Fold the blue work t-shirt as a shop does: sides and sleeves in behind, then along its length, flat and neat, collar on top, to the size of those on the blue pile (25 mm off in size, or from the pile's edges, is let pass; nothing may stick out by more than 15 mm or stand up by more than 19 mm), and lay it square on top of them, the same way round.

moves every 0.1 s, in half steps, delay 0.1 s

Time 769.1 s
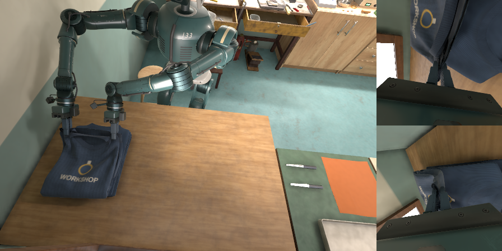C557 R380682349497572431504569572007e379614456 L432682345496572431504569572008e503613376

R501524521506500500500 L502522523506500500500
R499524523506500500500 L502524523506500500500
R502524523 L501524521506500500500
R502524523504500499500 L499522523506500500500
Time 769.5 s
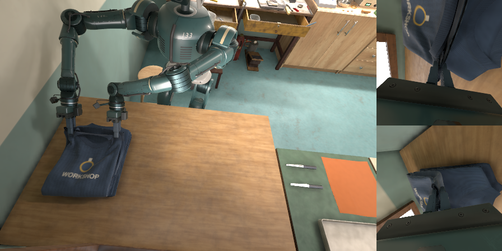C557 R380687354496575434504566575006e378615458 L432688350496575434504566575008e502616377

R501524521506500500500 L501520521506500500500
R499518517506500500500 L501518518504500499500
R501514513 L501514513504500499500
R501510510 L500510508
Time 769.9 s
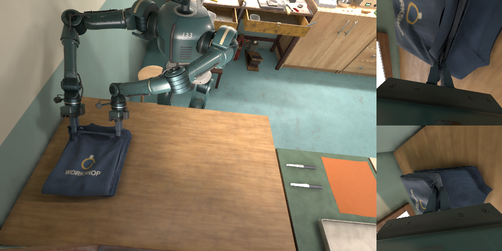C557 R381692358497577436504564577007e378616460 L432692354496577436504564577008e501618378

R500508506e500498500 L500506506
R500504503503500500500e502496496 L501504504
Re502498496
hold
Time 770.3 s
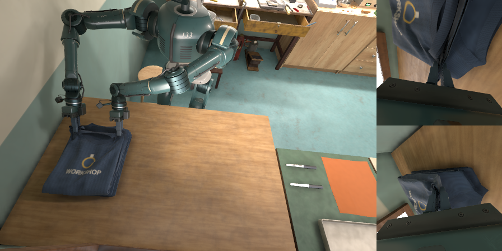C557 R381694360497578437504563577007e378616461 L433694356496577437504563577008e501619378

hold
hold
L500500500
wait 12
R500502503500500500500 L500502503
R500504506497500500500 L500504506
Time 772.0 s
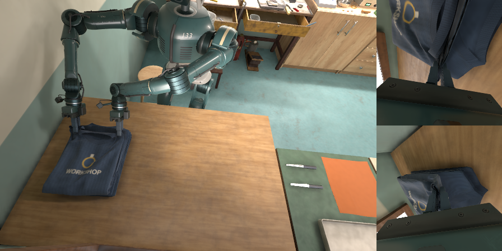C557 R381694360497578437504563578007e378616460 L433694356496577437504563577008e501619378

R500508511 L501508510
R501510513 L501510513
R501512513500500500500 L501512513500500500500
R501512513 L501512513e499514501
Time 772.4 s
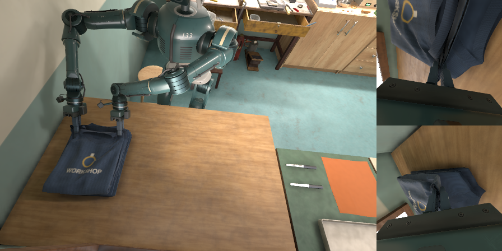C557 R381695361497577436504564577007e377617462 L433695358496577437504564577009e500620378

R500512511500500500500 L501512513501500499500e501524499
R500514508500500500500 L501514510501500499500e500522500
R500516508500500500500 L500514508500500500500e497514503
R500516508500500500500 L500514508
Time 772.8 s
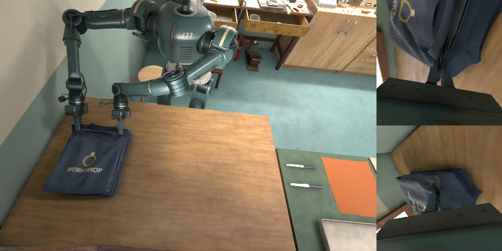C557 R381696363497576435504565576007e377618464 L433696359497576435504565576009e500623379

R500514508 L500514508
R498514507503500500500 L500514508
hold
hold
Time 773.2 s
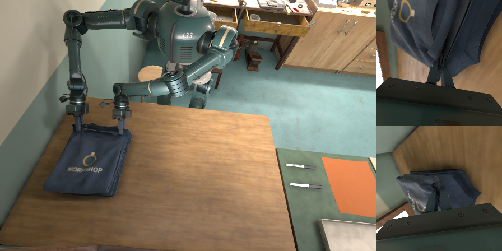C557 R381697364497574433504567574008e376619465 L433697360496575433503567574010e500624379

R500512506
hold
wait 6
R500506503504500502510 L500506503504502499510
R499500501504500502509 L500500503504502499507
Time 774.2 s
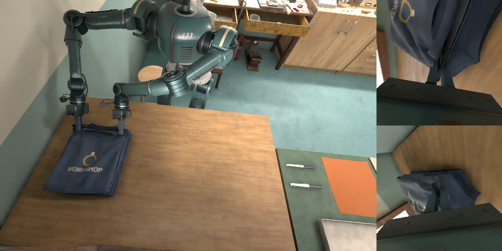C557 R381697364497574433504567574008e376619465 L433697360496574433503567574010e500624379

R499494499 L500496500
R500488494501500499505 L499490496503500500503
R502492493 L500492494
R500496494500500500508 L500496494501500499505
